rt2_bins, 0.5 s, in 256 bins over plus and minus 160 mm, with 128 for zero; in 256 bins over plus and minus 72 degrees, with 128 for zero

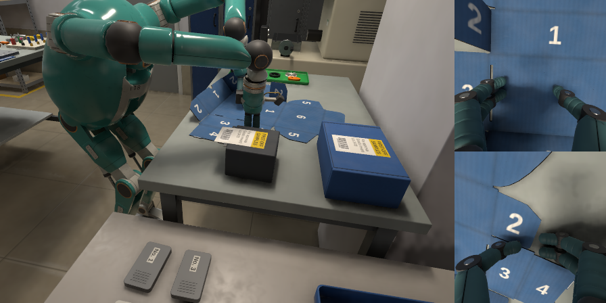R 637 -175 853, -7 16 -99, 35 -92 -17, 24, tips 0 -22 130, 12 20 130, -12 20 130. L 567 37 871, 25 3 -97, -1 -100 -4, 75, tips 0 46 145, 12 -46 146, -12 -47 146. Base. Camera 822 -882 1246, -28 79 -54, 93 35 3

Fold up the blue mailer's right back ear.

0 130 137 130 129 126 129 204 128 128 128 128 128 128 128 128 128 127 128 122 128 128 128 98 128 130 128 128 128 128 128 128 128 128 128 128
